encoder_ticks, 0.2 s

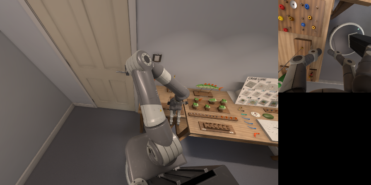R joints -11 52 -65 133 57 57 76, 326 -274 85, 0 1 -100, -95 30 0, 18, tips 0 -21 176, 30 125 157, 0 20 178, -30 125 157. Torso joints 822. Camera 13 134 866, 61 -18 -77, -29 -96 0
1923,2636,1310,3561,2698,2694,2916,18,0,-21,176,30,125,157,0,20,178,-30,125,157,822

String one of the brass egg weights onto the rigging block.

1994,2652,1337,3504,2679,2696,2854,18,0,-22,176,30,126,156,0,20,179,-30,124,157,822
